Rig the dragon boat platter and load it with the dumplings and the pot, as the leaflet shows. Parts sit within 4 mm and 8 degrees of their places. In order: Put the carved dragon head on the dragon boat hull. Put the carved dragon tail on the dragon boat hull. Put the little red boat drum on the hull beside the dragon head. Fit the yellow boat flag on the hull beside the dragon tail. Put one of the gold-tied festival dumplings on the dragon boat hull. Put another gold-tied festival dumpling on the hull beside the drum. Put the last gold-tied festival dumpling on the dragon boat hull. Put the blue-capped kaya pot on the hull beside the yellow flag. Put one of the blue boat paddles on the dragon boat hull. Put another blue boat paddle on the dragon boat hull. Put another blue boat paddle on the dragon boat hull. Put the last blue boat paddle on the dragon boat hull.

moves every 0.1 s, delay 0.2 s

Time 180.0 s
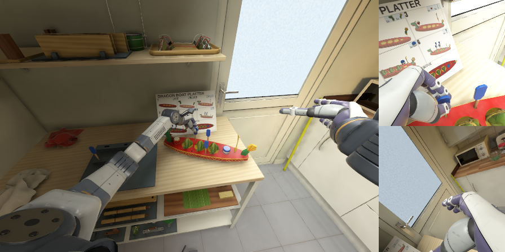C538 R571543329470534589595499532096t515488623i521606624m504606625r487607622l472604602e631551242 L505632413552585491483500401003t515464625i525447627m507446626r490457556l478458551e434603322 E524538

Lt500508500i501485499r500503503l501503503
Lt500503500i500488500m500495500r500501505l500501504
Li500494500r500501503l500501503
Lt500498500r500499505l501501506
Lr500501505
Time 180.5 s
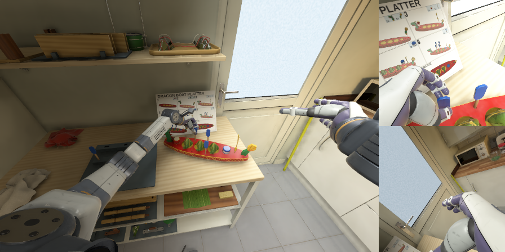C538 R571543329470534589595499532096t515488623i521606624m504606625r487607622l472604602e631551242 L505632413552585491483500401021t515471625i525434626m507436625r490459560l478460554e434603322 E524538

Lt500496500i499504500m500503500r500501505
Lt500494500i500506500m500505500
Li500506500m500505500
Lt500495500i500507500m500505500
Lt500495500i500507500m500505500
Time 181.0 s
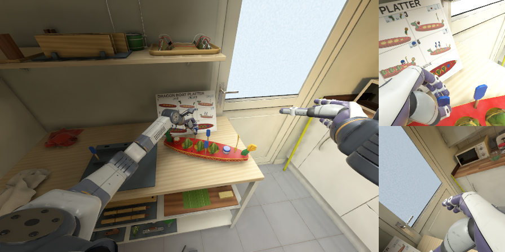C538 R571543329470534589595499532096t515488623i521606624m504606625r487607622l472604602e631551242 L505632413552585491483500401008t515465625i524442626m507441625r490460566l479461559e434603322 E524538

Lt500495500i500507500m500505500
Lt500497500m500506500
Lt500495498i499504498m500502498
Lt501488495i498506497m499504497r500500498l500499498
Lt502482493i498507497m499506496r500500497l500500497
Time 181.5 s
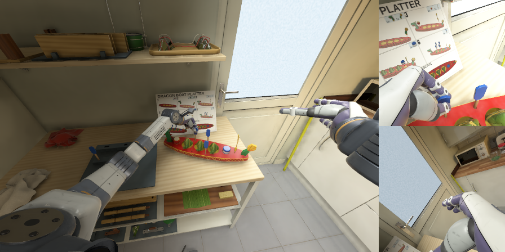C538 R571543329470534589595499532096t515488623i521606624m504606625r487607622l472604602e631551242 L505632413552585491483500401002t515463625i524448626m507446626r490460566l479461559e434603322 E524538

Li498508497l501500497
Lr500500497l501499497
Lr500500497l501499497
Lm499507496
Lr500500497l500500498
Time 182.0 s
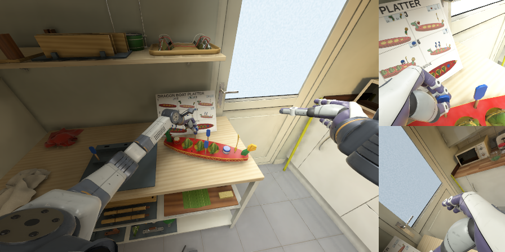C538 R571543329470534589595499532096t515488623i521606624m504606625r487607622l472604602e631551242 L505632413552585491483500401000t515461624i524447626m506445625r490460561l479460555e434603322 E524538

hold
Lr500499497l500500498
L500500500500499500500
L500500500500497500500
L500500499500497500500m500507497r499499499l500499499
L500500499500497500500
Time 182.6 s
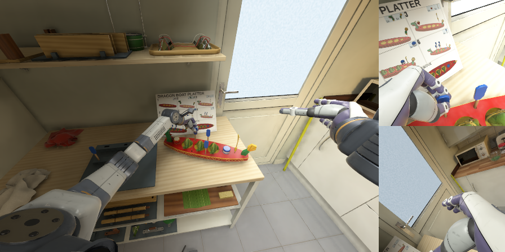C538 R571543329470534589595499532096t515488623i521606624m504606625r487607622l472604602e631551242 L505632413552585492484500401000t515462624i524447626m506445625r490459557l479460552e434603321 E524538

hold
Lr500499499l500499499
hold
hold
Lt502489497i498506498m499505498
L500499500t500498499i500501499m500501499
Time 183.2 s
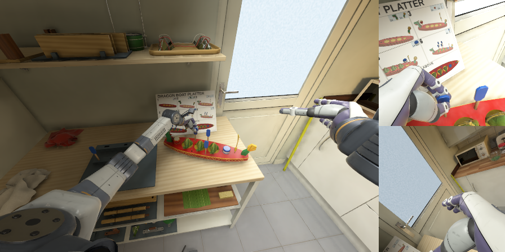C538 R571543329470534589595499532096t515488623i521606624m504606625r487607622l472604602e631551242 L505632412552585493487500401000t515461624i524447626m507445625r490458556l478458551e434603321 E524538

Lt500502500i500498500m500498500
Lt500503500i500496500m500496500
Lt500506500i501492500m500493500r500501501l500501501
Lt500508500i499490500m500492500r500501504
Lt500505500i499493500m500495500l500501504
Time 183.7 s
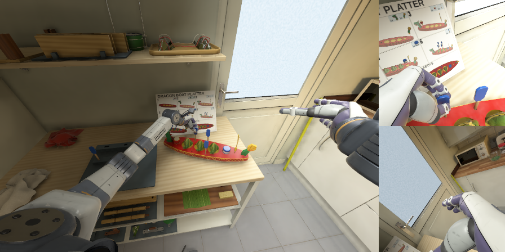C538 R571543329470534589595499532096t515488623i521606624m504606625r487607622l472604602e631551242 L505632412552585493487500401011t515466624i525442626m507440625r490458557l478459551e434603321 E524538

Lr500501507l500501504
L500499500t500501500i500499500m500499500l501501506
L499493500r500501504
L498486501r500500502l501501504
L494476501r500500502l500500502
